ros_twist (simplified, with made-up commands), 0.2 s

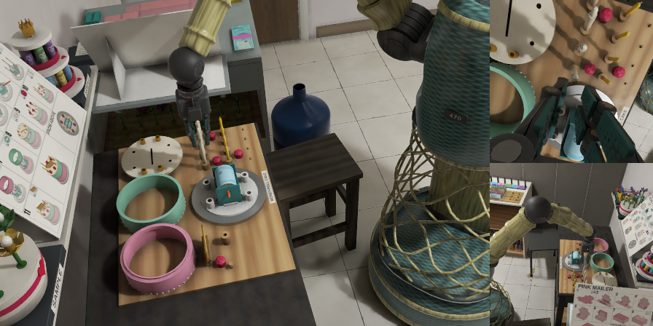R 632 -517 154, -1 -5 -100, -75 66 -3, 21. Camera 1337 366 1104, -50 -52 -69, -64 76 -11

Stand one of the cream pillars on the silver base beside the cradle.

twist: {linear: {x: -0.020, y: -0.044, z: -0.012}, angular: {x: 0.19, y: -0.03, z: 0.05}}
gripper: {position: 0.021}
